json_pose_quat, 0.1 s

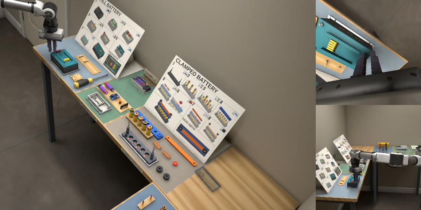R 783 76 74, 0 0 -100, -73 68 0, 13. Base. Camera 144 -1223 1111, 56 46 -69, 74 -65 17
{"arm": {"position": [0.783, 0.076, 0.074], "rotation": [0.001, -0.401, 0.916, -0.001], "gripper": 0.013}, "base": [0.000, 0.000, 0.000]}

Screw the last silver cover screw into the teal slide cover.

{"arm": {"position": [0.783, 0.076, 0.073], "rotation": [-0.001, -0.584, 0.811, -0.001]}}
